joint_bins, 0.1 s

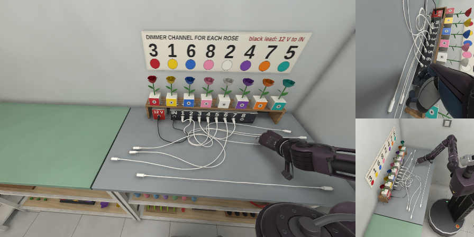R joints 59 115 -100 124 -5 -30 41, 298 -527 70, 20 -72 -67, 93 35 -9, 9, tips 15 24 91, 15 55 92, 5 37 62, -8 34 56, -18 33 50. Torso joints 635. Base. Camera 125 -36 542, 67 -29 -68, -39 -92 0

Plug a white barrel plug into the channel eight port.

132 134 120 130 125 121 136 30 128 128 128 128 128 128 128 128 128 128 128 128 128 128 128 128 128 128 128
